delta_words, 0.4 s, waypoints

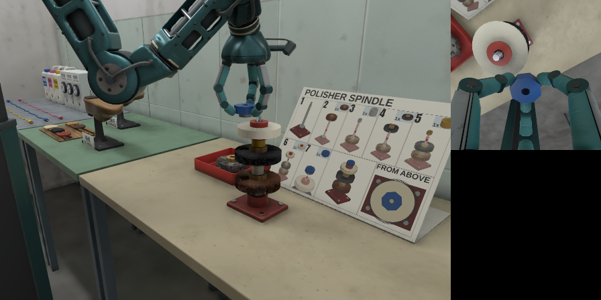R 41 127 680, 0 100 0, -35 0 -94, 40, tips 0 -28 151, 24 14 151, -25 15 151. Base. Camera 389, 0 31 95, 100 1 0

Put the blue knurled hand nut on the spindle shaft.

R right 32 up 6 away 51 tipaway 0 close 15t500519492i476486487m525486487 B500500500
